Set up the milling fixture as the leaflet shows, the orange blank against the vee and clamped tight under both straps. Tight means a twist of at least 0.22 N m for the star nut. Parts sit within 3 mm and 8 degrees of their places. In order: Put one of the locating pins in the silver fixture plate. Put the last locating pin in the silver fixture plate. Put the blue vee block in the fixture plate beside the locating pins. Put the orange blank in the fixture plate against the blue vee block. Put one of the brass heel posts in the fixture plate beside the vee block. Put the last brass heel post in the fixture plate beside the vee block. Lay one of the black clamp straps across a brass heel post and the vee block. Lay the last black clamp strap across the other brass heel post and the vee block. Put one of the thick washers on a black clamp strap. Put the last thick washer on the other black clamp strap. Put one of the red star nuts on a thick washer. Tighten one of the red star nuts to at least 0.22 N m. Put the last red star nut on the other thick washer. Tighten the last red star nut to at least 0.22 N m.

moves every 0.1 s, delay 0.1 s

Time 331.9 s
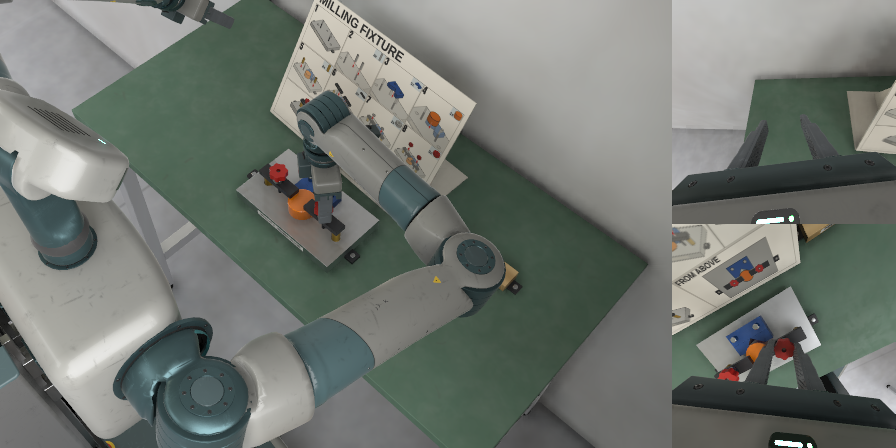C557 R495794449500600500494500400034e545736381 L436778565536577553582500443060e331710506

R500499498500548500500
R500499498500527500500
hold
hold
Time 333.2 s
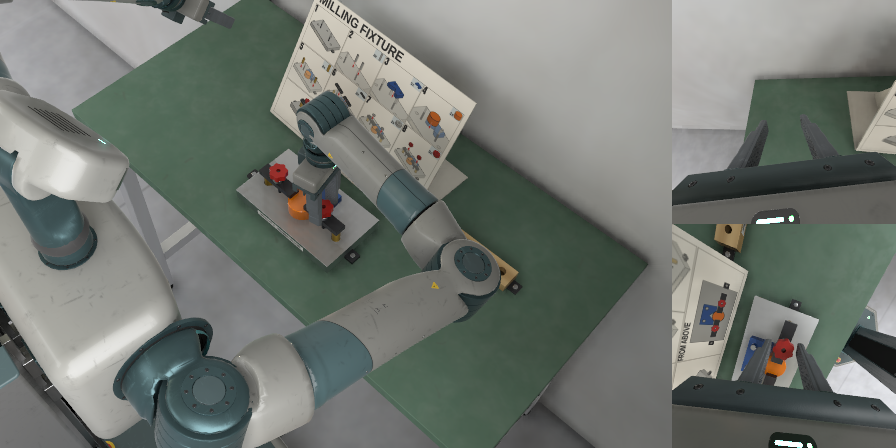C557 R494794449500600500455500411046e545738381 L436778565536577553582500443060e331710506

R500499499500432500500
R500499499500427500500
R500499498500426500500
R500499498500426500500
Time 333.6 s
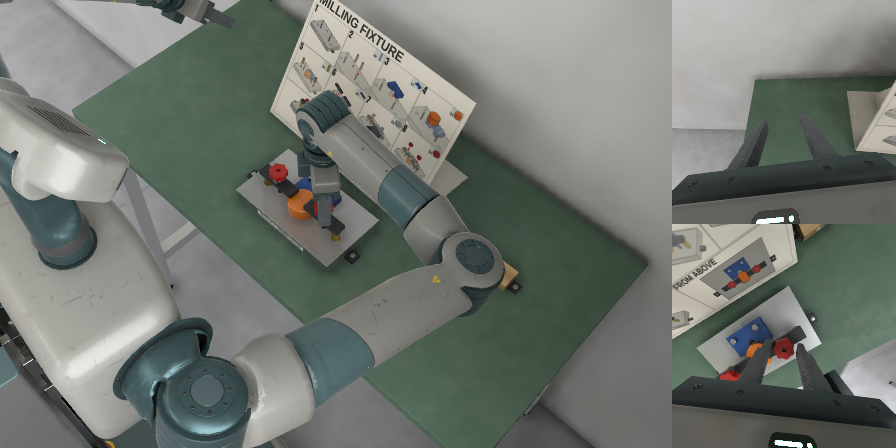C557 R494794449500600500530500405046e546733381 L436778565536577553582500443060e331710506

R500499498500426500500
R500499499500426500500
R500498499500426500500
R500499499500425500500
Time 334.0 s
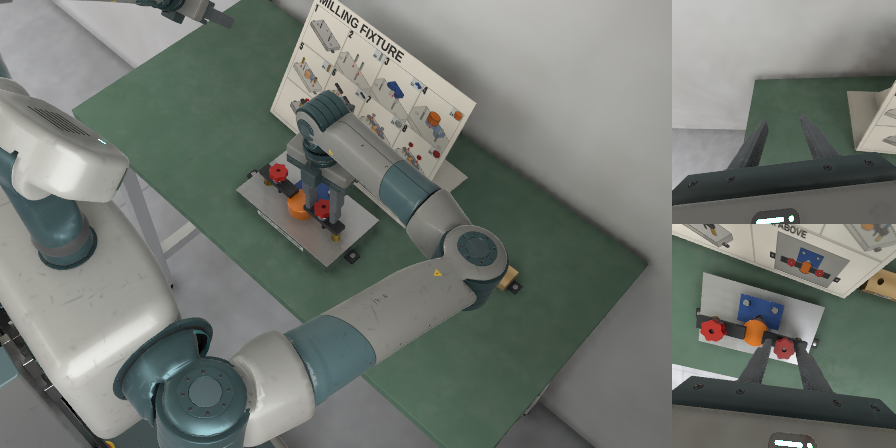C557 R495794449500600500591500458046e546729381 L436778565536577553582500443060e331710506

R500499498500425500500
R500499498500425501500
R500499498500426501500
R500499499500426501500
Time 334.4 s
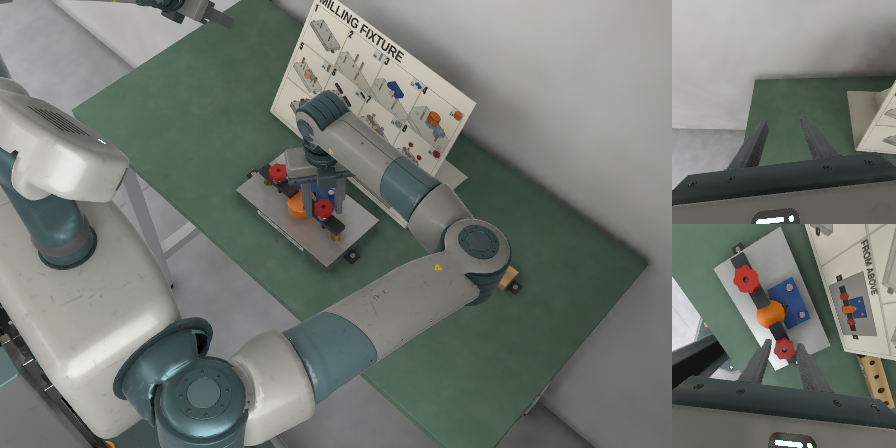C557 R494794448500600500592500539046e547726381 L436778565536577553582500443060e331710506

R500499499500426500500
R500499499500426500500
R499499498500426500500
R499499499500426500500
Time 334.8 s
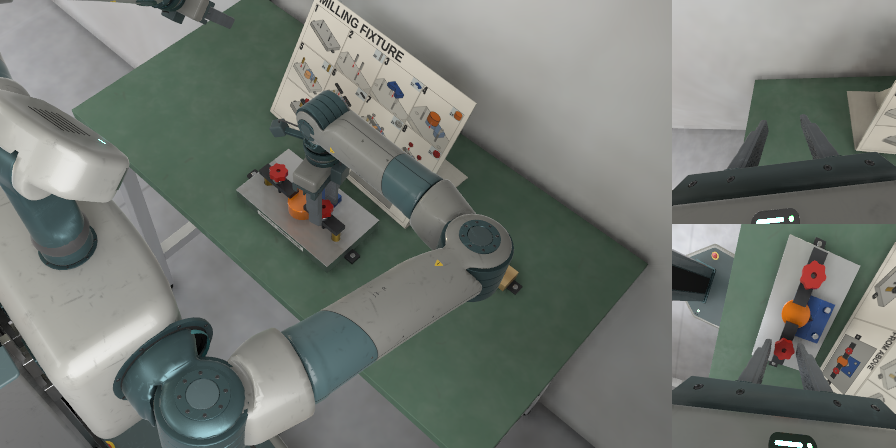C557 R495794449500600500534500594046e547723382 L436778565536577553582500443060e331710506

R500499499500425500500
R500499499500425500500
R500499498500425500500
R500499498500426500500
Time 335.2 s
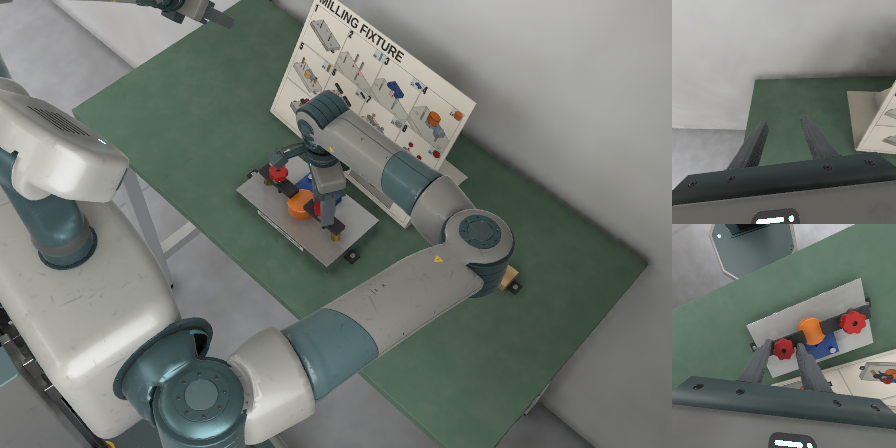C557 R495794449500600500454500589046e547721382 L436778565536577553582500443060e331710506

R500499498500426500500
R500499499500426500500
R500499499500426500500
R500499499500438500500
